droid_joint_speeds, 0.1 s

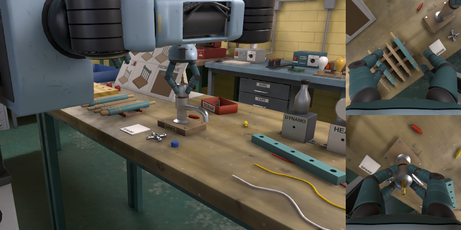R joints 92 24 -87 98 -87 94 -61, 445 -39 986, 0 0 -100, 71 -70 0, 16, tips 18 -16 130, 19 16 130, -19 17 130, -19 -16 130. L joints 95 79 -77 135 95 -79 110, 404 210 1049, 32 -25 -91, -62 -79 0, 81, tips 18 48 131, 19 -48 131, -19 -48 131, -19 48 131. Torso joints 684. Base. Camera -170 -652 1174, 65 69 -30, 73 -68 1

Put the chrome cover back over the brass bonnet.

[-0.01, 0.00, -0.01, 0.00, -0.01, -0.01, 0.00, 0.99, 0.000, 0.000, 0.000, 0.000, 0.000, 0.000, 0.000, 0.000, 0.000, 0.000, 0.000, 0.000, 0.00, 0.00, 0.00, 0.00, 0.00, 0.00, 0.00, 0.28, 0.000, 0.000, 0.000, 0.000, 0.000, 0.000, 0.000, 0.000, 0.000, 0.000, 0.000, 0.000, 0.000, 0.000, 0.000, 0.00]
